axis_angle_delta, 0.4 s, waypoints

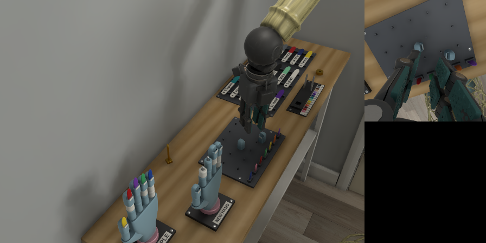R 529 152 108, 1 1 -100, -42 -91 -1, 26. Camera 107 793 791, 55 -50 -67, -70 -72 -3

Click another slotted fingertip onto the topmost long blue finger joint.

position: 1.2 -5.5 -4.8; rotation: -0.01 -0.02 1.00 17.3
